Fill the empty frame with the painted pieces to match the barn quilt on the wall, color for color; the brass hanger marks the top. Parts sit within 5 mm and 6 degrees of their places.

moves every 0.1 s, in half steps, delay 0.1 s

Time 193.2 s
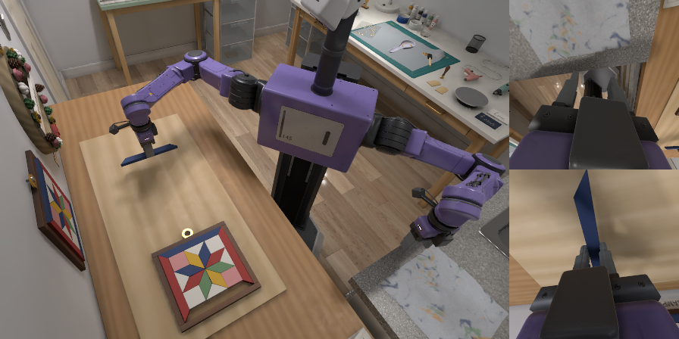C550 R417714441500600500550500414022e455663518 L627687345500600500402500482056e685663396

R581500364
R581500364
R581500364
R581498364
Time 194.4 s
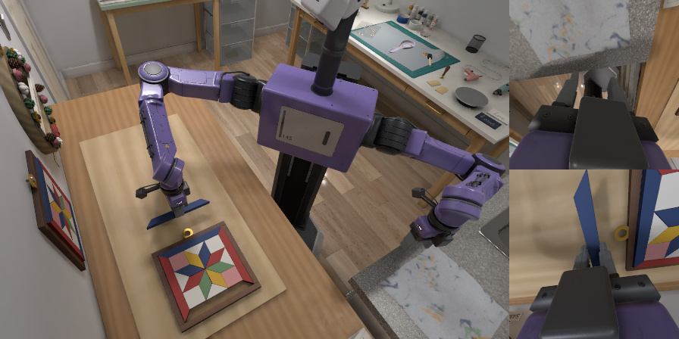C550 R454714379499600501551501414022e430644460 L627687345500600500402500482056e685663396

R585502361
R585500361
R584502363
R582502362
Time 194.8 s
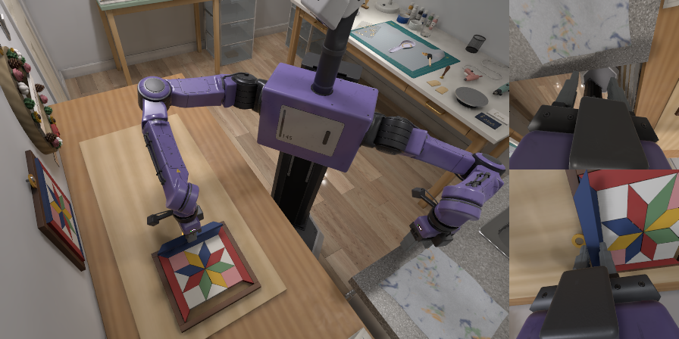C550 R467715358500600501551501414022e435641436 L627687345500600500402500482056e685662397

R582504362
R583504360
R582508362
R581514364
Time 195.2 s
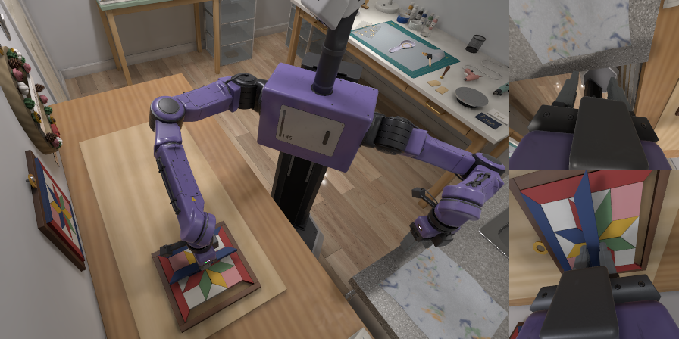C550 R479715337500600501550501414022e448642415 L627687345500600500402500482056e685662397

R570522383
R557528405
R536522440
hold
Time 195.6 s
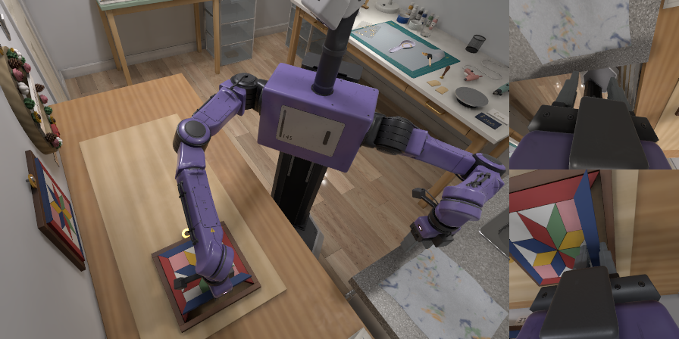C550 R490719319500600501551501414022e467647400 L627687345500600500402500482056e685662397

hold
hold
hold
hold
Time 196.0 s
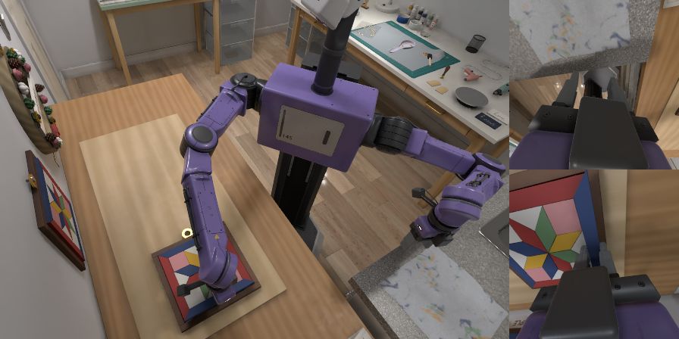C550 R491720316500600500551500414022e472649397 L627687345500600500402500482056e685662397

R500508500
R500514500
R498516504
R496514505
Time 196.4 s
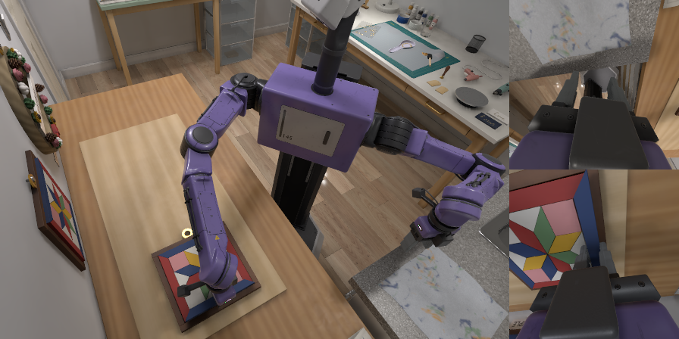C550 R491721316500600500551500414022e472650397 L627687345500600500402500482056e685662397

R496508505
R496506503
R499508502
R499510502
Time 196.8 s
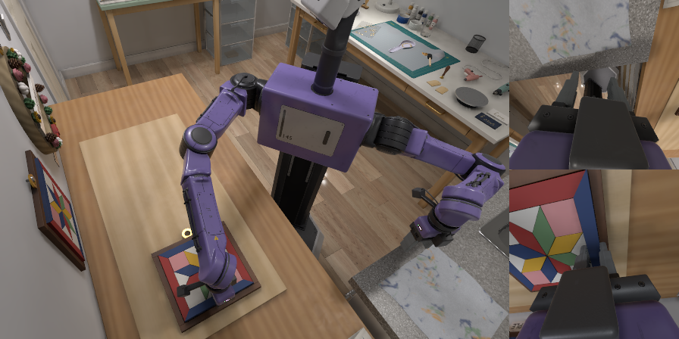C550 R491722317500600500551500414022e472651397 L627687345500600500402500482056e685662397

hold
hold
hold
hold
R500500500500502500510
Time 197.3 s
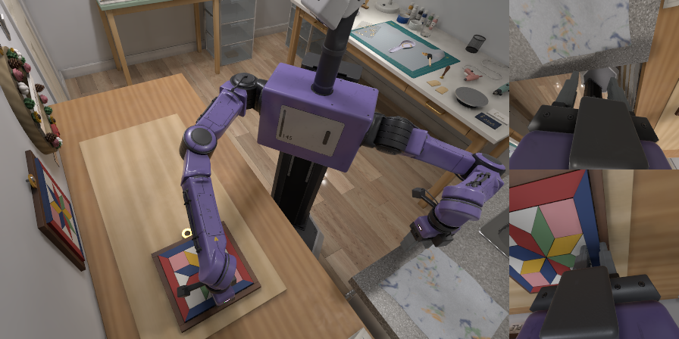C550 R491724317500600500551500414022e472651397 L627687345500600500402500482056e685662397

R500500500500500500507
hold
R500500500500500500500
hold
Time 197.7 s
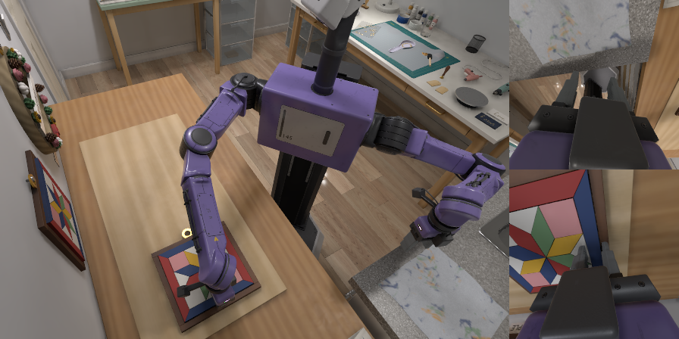C550 R491724317500600500550500414029e472651397 L627687345500600500402500482056e685662397

hold
R500480500
R499460502500500500540
R487440509500500500540
R472428517500500500540
R452414530500500500525
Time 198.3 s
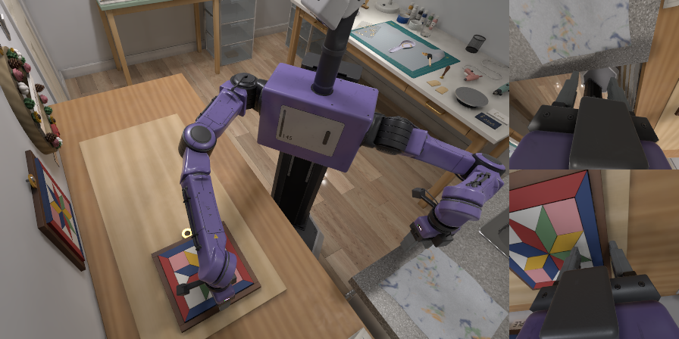C550 R491719317500600500550500414069e471649398 L627687345500600500402500482056e685662397

R440398538
R430386544
R428380548
R428378548
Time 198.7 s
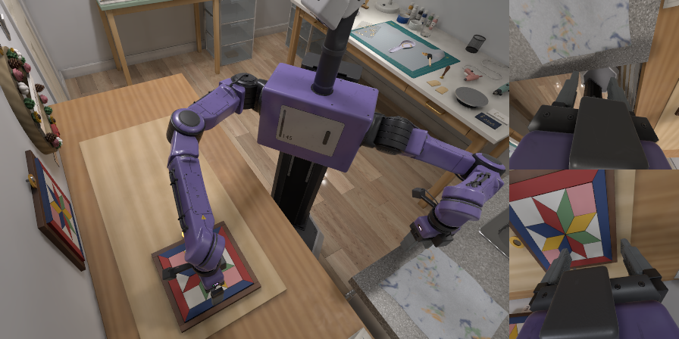C550 R482705322500600499550499414094e462640403 L627687345500600500402500482056e685662397

R431382547
R438396541
R449418533
R467448522
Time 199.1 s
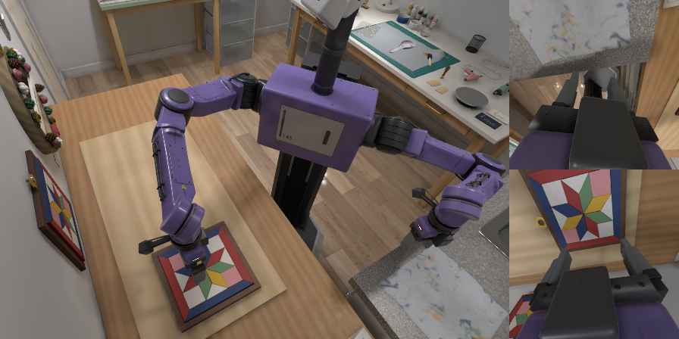C550 R472687329500600499550499414094e455630412 L627687345500600500402500482056e685662397

hold
hold
hold
hold
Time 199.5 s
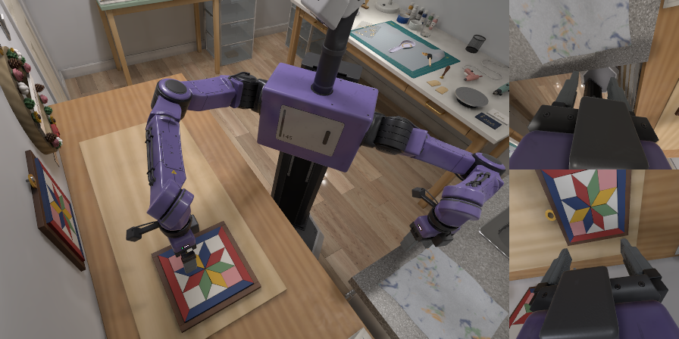C550 R468680332500600499550499414094e454627415 L627687345500600500402500482056e685662397

hold
hold
hold
hold
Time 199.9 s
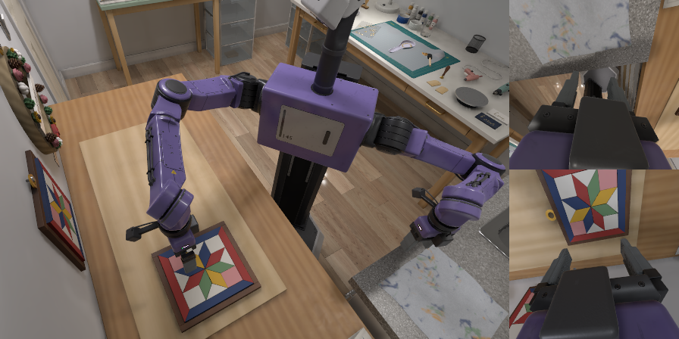C550 R468680332500600500550500414094e454627415 L627687345500600500402500482056e685662397

hold
hold
hold
hold
